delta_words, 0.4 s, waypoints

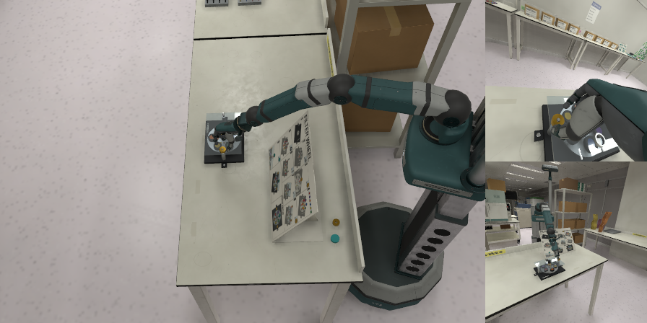R -170 1560 1028, -20 94 -26, -81 -1 58, 25, tips 15 19 124, 15 75 125, 6 43 74. Base. Camera 2565, -5 85 52, 100 6 0

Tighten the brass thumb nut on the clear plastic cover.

R near 3 tipaway 0 open 1t500500500i500500500m500500501 B500500500
